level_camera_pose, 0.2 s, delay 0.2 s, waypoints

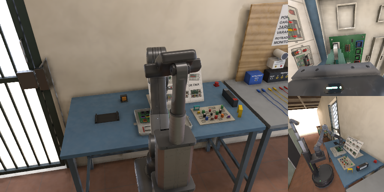R 99 899 1298, -2 100 0, 17 0 -99, 11. Base. Camera 1771, -2 53 85, 100 3 0
R525725574498600500517500401011 B500500500

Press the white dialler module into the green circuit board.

R525727574500600500517500401000
